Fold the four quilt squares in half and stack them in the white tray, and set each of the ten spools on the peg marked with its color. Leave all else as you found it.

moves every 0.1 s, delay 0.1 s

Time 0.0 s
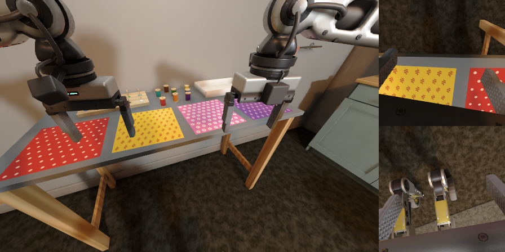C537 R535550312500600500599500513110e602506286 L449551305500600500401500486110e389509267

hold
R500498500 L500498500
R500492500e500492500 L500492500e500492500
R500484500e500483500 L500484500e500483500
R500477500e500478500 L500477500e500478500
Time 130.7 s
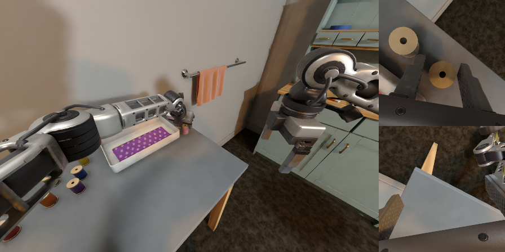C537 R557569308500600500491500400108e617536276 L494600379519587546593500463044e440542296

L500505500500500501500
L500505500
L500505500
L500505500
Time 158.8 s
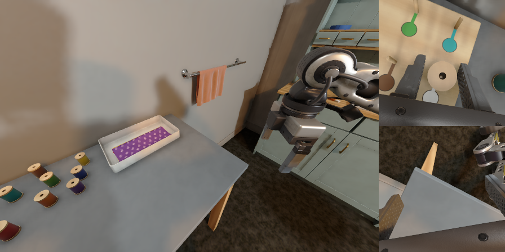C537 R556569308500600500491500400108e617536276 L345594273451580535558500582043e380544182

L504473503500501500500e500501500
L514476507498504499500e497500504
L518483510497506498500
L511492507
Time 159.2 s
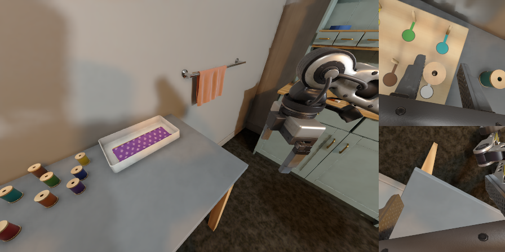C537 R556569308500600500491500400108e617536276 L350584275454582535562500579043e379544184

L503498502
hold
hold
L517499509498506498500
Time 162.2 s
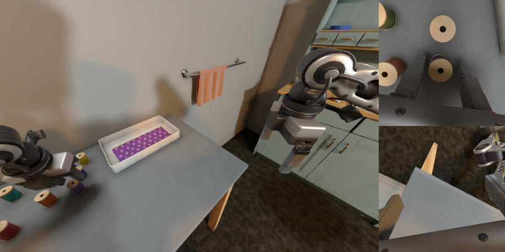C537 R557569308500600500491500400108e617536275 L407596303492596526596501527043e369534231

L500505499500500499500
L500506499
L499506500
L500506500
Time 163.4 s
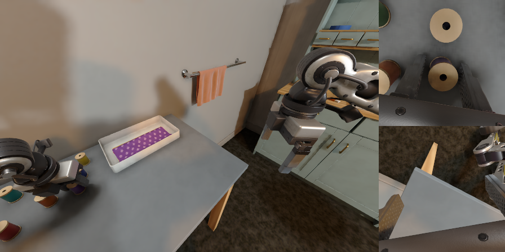C537 R557569308500600500491500400108e617536276 L407603303493596526596500527043e369535231

hold
hold
L500500500500500500496
hold
L500500500500500500496
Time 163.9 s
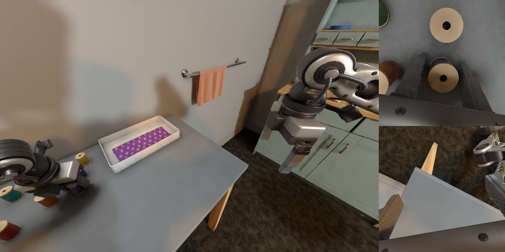C537 R557569308500600500491500400108e617536276 L407603302493596526596500527039e369535231

hold
L500500500500500500496
hold
L500500500500500500496
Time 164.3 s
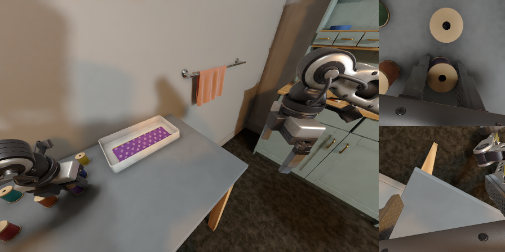C537 R557569308500600500491500400108e617536276 L407603302493596526596500527032e369535231

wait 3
L500495500
L500489500
L500480500
L500472500
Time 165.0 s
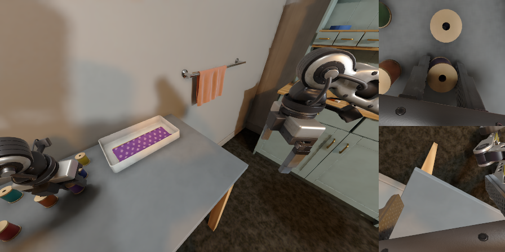C537 R557569308500600500491500400108e617536275 L407598302493596527596500527032e369534230

L498467499
L493466497500498500500
L481475493500494500500
L469486488500489500500
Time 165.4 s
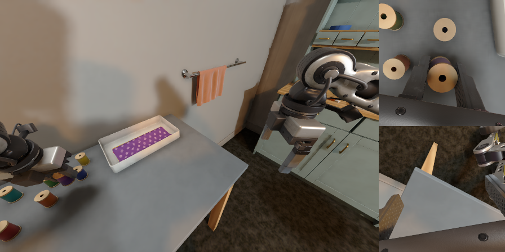C537 R556569308500600500491500400108e617536275 L403585301492596526595500531032e368533226

L463492485500486500500
L461493485500486500500
L460494484500486500500
L461495483500486500500
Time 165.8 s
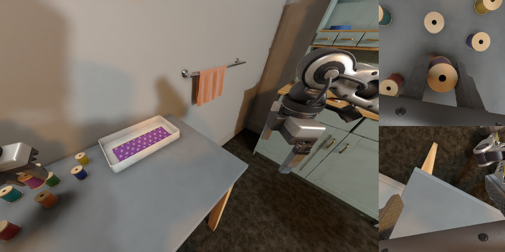C537 R556569308500600500491500400108e617536275 L386582294487596524586499551032e369535213

L465496478499486501500e505508475
L468498473499485501500e506511473
L470499470500485500500e508512471
L471500468500485500500
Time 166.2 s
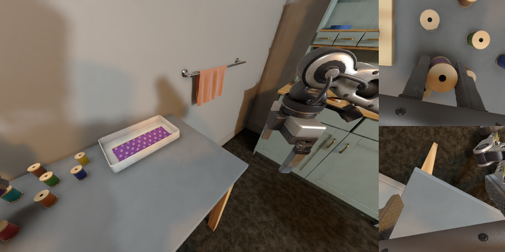C537 R557569308500600500491500400108e617536276 L373580284482596521575500566032e371539201

L471501468500486500500
L471500468499486500500
L469500470499485500500
L468500473500485501500e509507483
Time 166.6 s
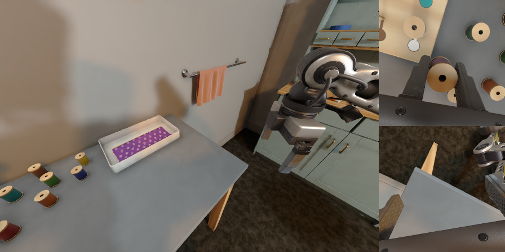C537 R556569308500600500491500400108e617536276 L360581270478596516558499581032e376542190

L466500475500485501500e507507488
L465500475500485500500
L465500475500485500500
L465500475500486500500
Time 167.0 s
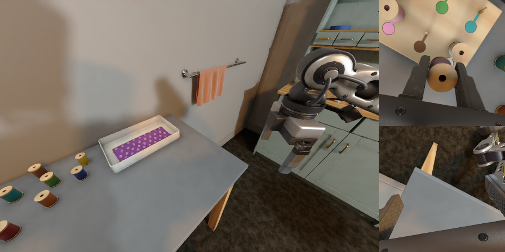C537 R557569308500600500491500400108e617536275 L343581258475596510536499593032e379544185

L465500475500486501500e502502497
L465501475499485501500e501503499
L466501475499485500500
L466501476500486500500
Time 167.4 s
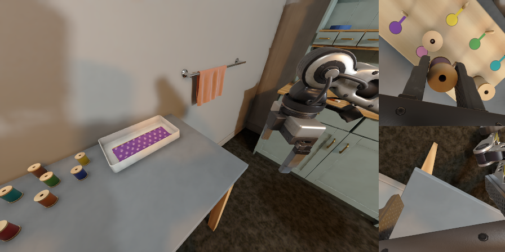C537 R556569308500600500491500400108e617536276 L328581247474596504514500599032e379544185

L466502476500486501500
L468503477500486501500
L478510484500490501500e498503504
L488517491500495500500e500504501
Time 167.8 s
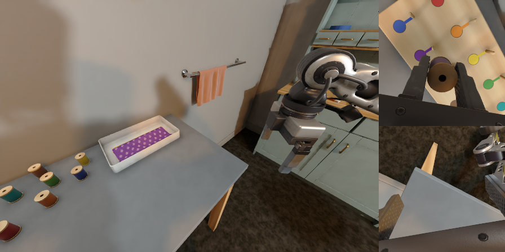C537 R556569308500600500491500400108e617536276 L315583238473596499496499600032e378544186

L495517496e501502499
L499512499
hold
hold
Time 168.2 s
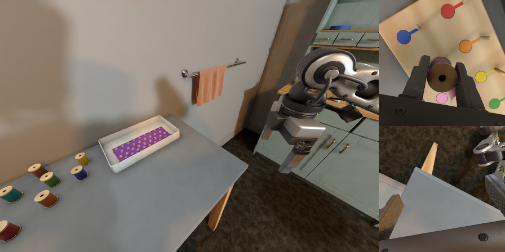C537 R556569308500600500491500400108e617536275 L313589236473596499493500600032e378544186

L500500500
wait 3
L500501501
L499502501
L499503501
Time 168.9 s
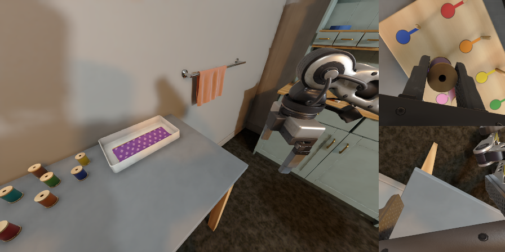C537 R557569308500600500491500400108e617536276 L313589237473596499493500600032e378544186

L500504500
L500505500
L500506500
L500506500
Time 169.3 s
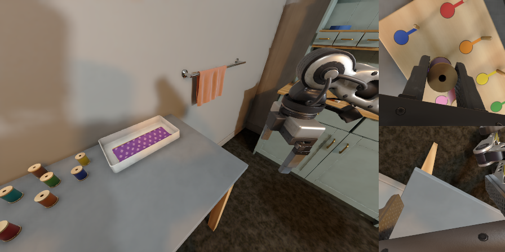C537 R557569308500600500491500400108e617536275 L313592237473596499493500600032e378544186

L500505500
L500505500
L500506500
L500506500
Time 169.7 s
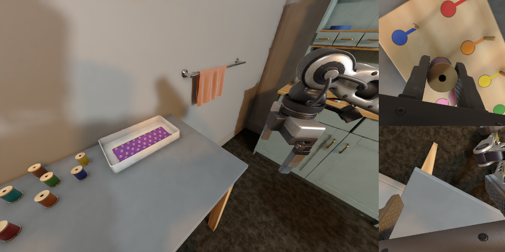C537 R557569308500600500491500400108e617536275 L313594237473596499494500600032e378545186

L500505500
L500505500
L500506500
L500506500
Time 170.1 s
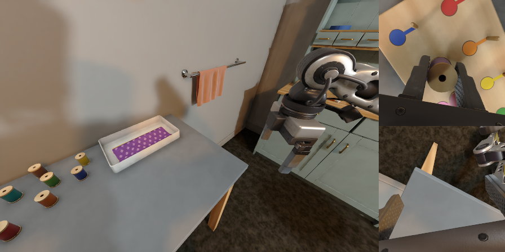C537 R556569308500600500491500400108e617536275 L313596237473596499493500600032e378545186

L500504501
L500503500
L500502500
hold
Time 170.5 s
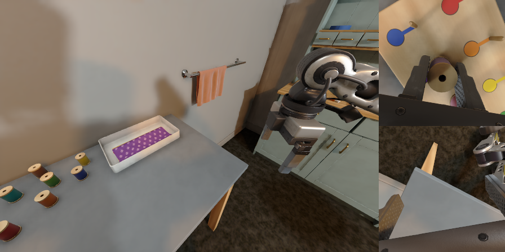C537 R557569308500600500491500400108e617536275 L313598237473596499493500600032e378545186

hold
L500500500500500500511
hold
hold
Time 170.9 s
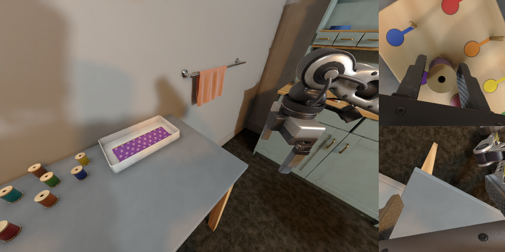C537 R557569308500600500491500400108e617536275 L313598237473596499493500600043e378545186

hold
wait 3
L500496500
L500491500
L500482500e500500500
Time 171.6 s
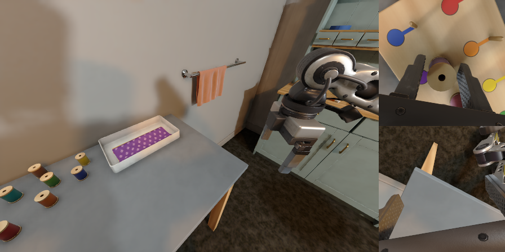C537 R557569308500600500491500400108e617536275 L313596237473596499493500600043e378544186

L501473501e499502502
L508474507500504501500
L517480513500508501500
L514489510499506500500
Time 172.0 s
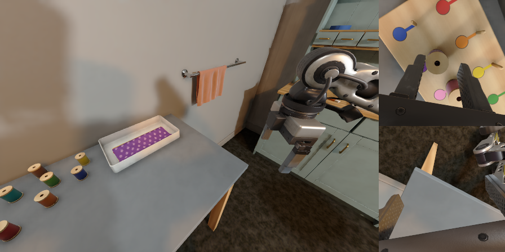C537 R556569308500600500491500400108e617536276 L318585240472596501501499600043e379544185

L505496504
L501500501
hold
L501500501500501500500
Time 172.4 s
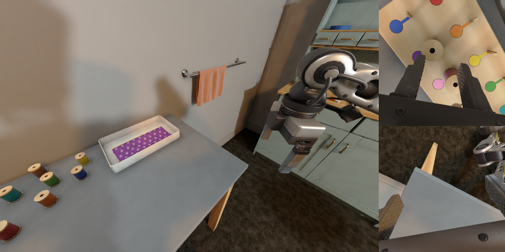C537 R556569308500600500491500400108e617536276 L318585241472596500501500600043e379544185

L511499509500506500500
L526499519500513500500
L534498525500516500500
L535498526500516500500e501503499
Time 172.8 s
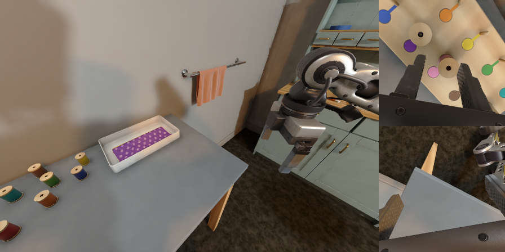C537 R556569308500600500491500400108e617536276 L328584248472596505517500598043e379544184

L534499526500516500500e499504503
L534500526500517500500
L535500526500517500500
L535500526500516499500
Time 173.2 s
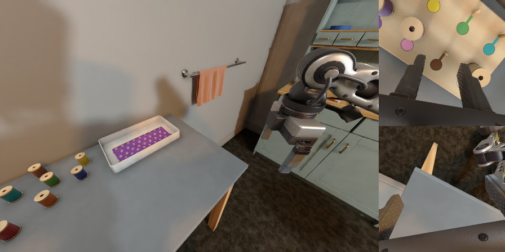C537 R556569308500600500491500400108e617536276 L343584259474596511542501591043e379544185

L534501527500516499500
L533501527500517500500e493498514
L532500528500517500500e492499516
L531500529500516499500
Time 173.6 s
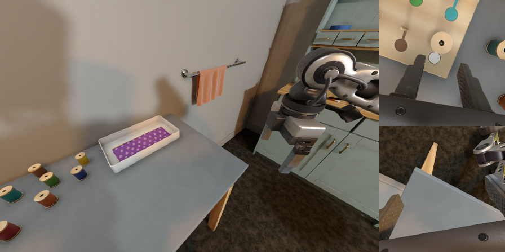C537 R557569308500600500491500400108e617536276 L358584271477596517563501578043e376543191

L531501529500516499500
L532501529500517500500
L534503526500517500500
L537506523500516500500
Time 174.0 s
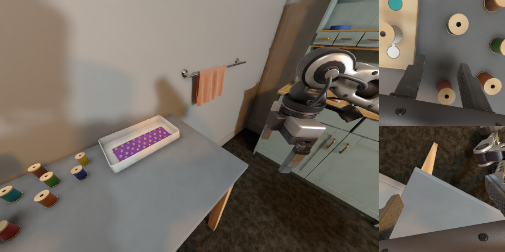C537 R557569308500600500491500400108e617536276 L372585283483596522581501559043e372539200

L539507521500516499500
L538507520500516499500
L531510516501513500500
L522515511501509500500
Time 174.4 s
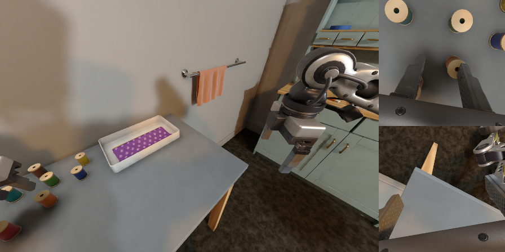C537 R556569308500600500491500400108e617536275 L388588292488596525592501539043e369536210

L512515506
L504512503
L500506501500501500500
hold
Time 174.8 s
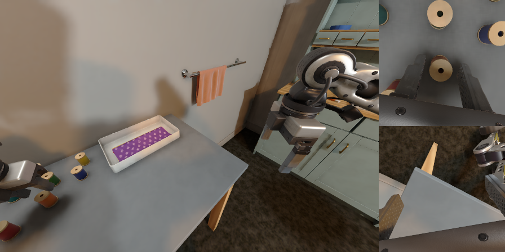C537 R556569308500600500491500400108e617536276 L391593294489596526594501535043e369536213

hold
hold
L500501500
L500502500
L500504500
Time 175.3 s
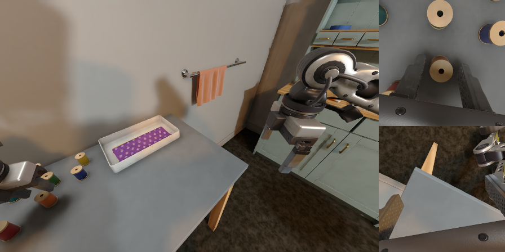C537 R556569308500600500491500400108e617536276 L391594294489596526594501535043e369536213

L500505499
L501505499
L501505500
L500505500
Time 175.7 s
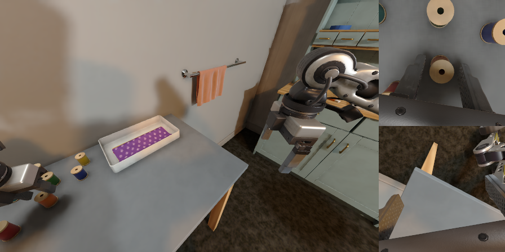C537 R557569308500600500491500400108e617536276 L391596293489596526594501535043e369536213

L500506500500499499500
L500506499
L501506499
L501505500
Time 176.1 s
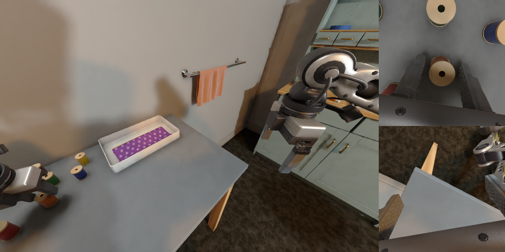C537 R557569308500600500491500400108e617536276 L391599293490596525593500536043e369536213

L500505500
L500506499
L500506499
L501505500
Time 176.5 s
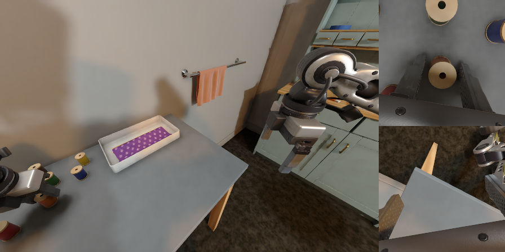C537 R557569308500600500491500400108e617536276 L391602293490596525593500536043e369536214

L501505500
L500505500
L500504500
hold
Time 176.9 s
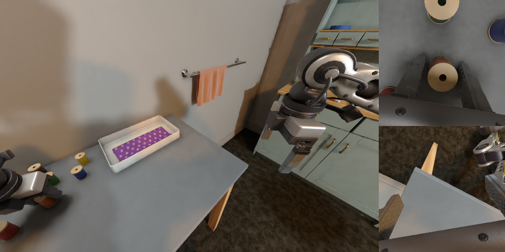C537 R557569308500600500491500400108e617536276 L392603293490596526593500536043e369536214

hold
hold
L500500500500500500496
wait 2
L500500500500500500496
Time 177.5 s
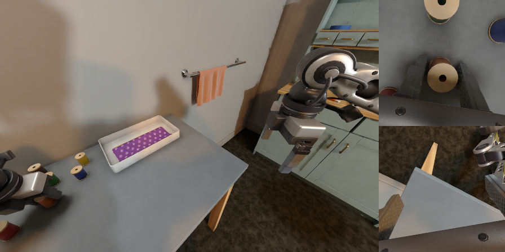C537 R556569308500600500491500400108e617536276 L392603293490596526593500536039e369536214

hold
L500500500500500500496
hold
L500500500500500500496
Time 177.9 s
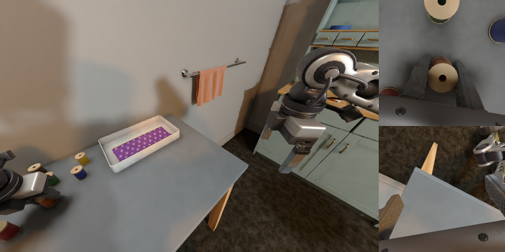C537 R556569308500600500491500400108e617536276 L392603293490596526593500536031e369536214

hold
L500500500500500500496
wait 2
L500496500
L500490500
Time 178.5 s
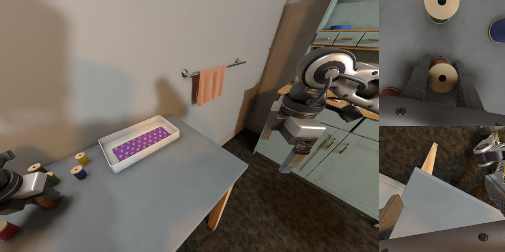C537 R557569308500600500491500400108e617536276 L392602293490596525593500536030e369536214

L500480500
L500472500
L498467499
L494466497
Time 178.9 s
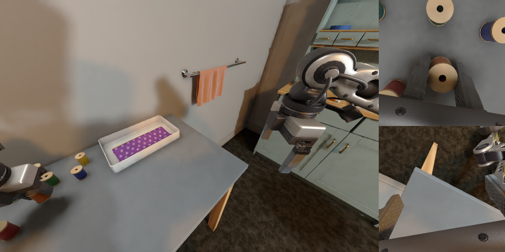C537 R557569308500600500491500400108e617536276 L391591293490596526593500536030e369536212

L483475493500496500500
L472485488500491500500e504507481
L465490485500490500500e506511479
L463492484500490500500
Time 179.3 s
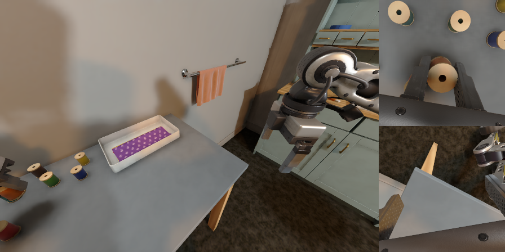C537 R556569308500600500491500400108e617537276 L378583287487596525588499547030e370539205

L462494485500490500500
L462496484499490500500
L462497483500490500500
L462499483500489501500
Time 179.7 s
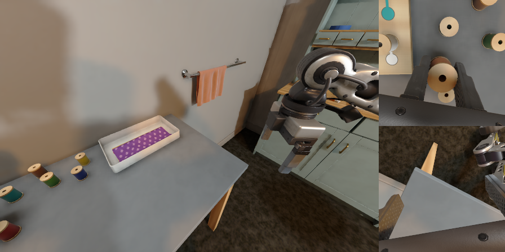C537 R557569308500600500491500400108e617536275 L362581280484596522580499560030e373541197

L462500483500489501500
L463500483500490500500e503504494
L463500483500490500500e503506494
L462500483500490501500e502503496
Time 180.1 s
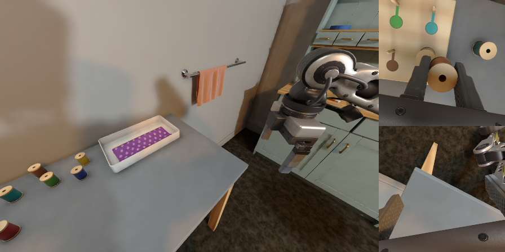C537 R557569308500600500491500400108e617536276 L347581273481596520571499571030e374542194

L462500483500490501500e501500498
L462500483500490500500
L462500483500490500500
L463500483499489501500
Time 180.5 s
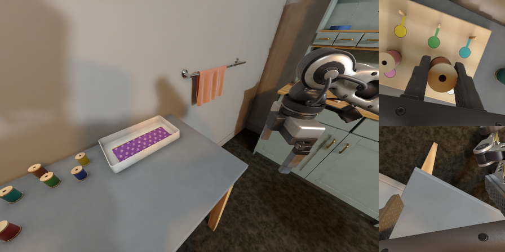C537 R557569308500600500491500400108e617536275 L328581265478596516558499582030e374542193

L463500483500489501500e498500505
L462500483500490501500e496500509
L462501483500490500500
L463501484500490500500
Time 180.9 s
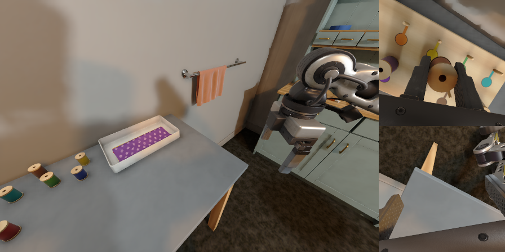C537 R557569308500600500491500400108e617536275 L312581257476596512544499590030e373541197

L464502484500490501500
L466504485500490501500
L476511489500493501500
L487517494
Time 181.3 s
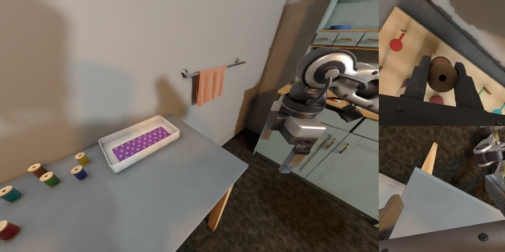C537 R557569308500600500491500400108e617536275 L299585252474596510533499595030e371538203

L495516498
L499511500500500500500
L500505500
hold
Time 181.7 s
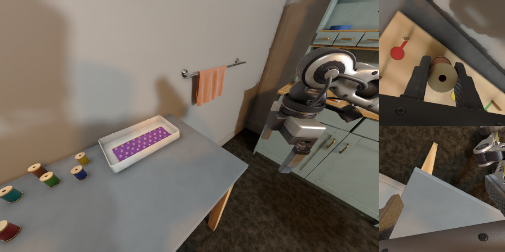C537 R557569308500600500491500400108e617536276 L298589251474596509533500595030e371538203

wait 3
L500501501
L501502501
L501503501
L500504500
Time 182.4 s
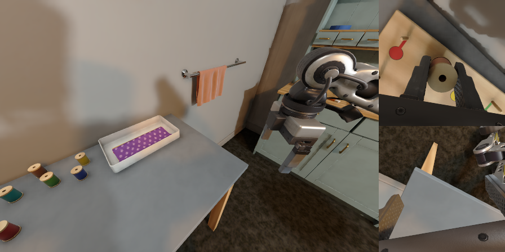C537 R556569308500600500491500400108e617536276 L299590251474596509533500595030e371538203

L500505500
L500505500
L500506500
L500506500
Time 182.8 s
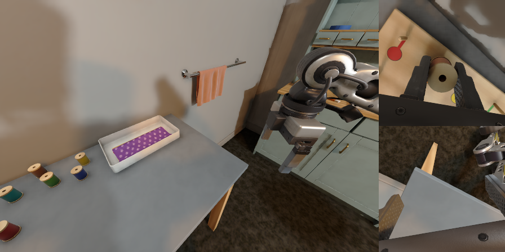C537 R556569308500600500491500400108e617536276 L299592251474596509533500595030e371538203

L500505500
L500505500
L500506500
L500506500
